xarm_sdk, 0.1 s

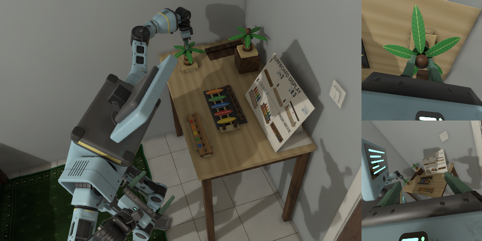R 361 -278 436, 33 94 -7, 86 -33 -39, 110. L 106 828 154, 1 0 -100, -47 88 -1, 30. Base. Camera 695 -772 1379, -27 61 -74, 95 29 -10
right.set_servo_cartesian([360.9, -278.5, 436.1, -99.9, -66.6, -10.0])
right.set_gripper_position(850)
left.set_servo_cartesian([105.6, 827.6, 153.7, -179.6, 0.7, -152.2])
left.set_gripper_position(236)
base.move(0.0, 0.0, 0.0)

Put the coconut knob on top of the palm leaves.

right.set_servo_cartesian([360.9, -277.9, 436.3, -100.1, -66.5, -9.8])
left.set_servo_cartesian([105.6, 827.6, 151.7, -179.6, 0.7, -174.2])
left.set_gripper_position(199)
base.move(-0.2, 0.1, 0.0)
